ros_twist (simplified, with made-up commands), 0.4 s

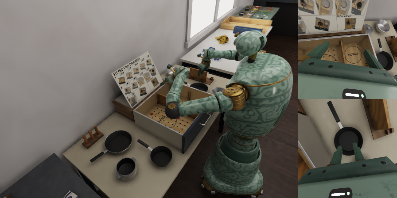R 487 -257 907, 26 -3 -97, -15 -99 -1, 34. L 572 115 1008, 68 -25 -69, -35 -94 0, 110. Base. Camera -63 1048 1768, 52 -58 -63, -78 -62 -8

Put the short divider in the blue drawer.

right_twist: {linear: {x: 0.085, y: -0.178, z: -0.005}, angular: {x: -0.09, y: -0.62, z: 0.18}}
right_gripper: {position: 0.034}
left_twist: {linear: {x: 0.000, y: 0.000, z: 0.000}, angular: {x: 0.00, y: 0.00, z: 0.00}}
left_gripper: {position: 0.110}
cmd_vel: {linear: {x: 0.000, y: 0.000}, angular: {z: 0.000}}
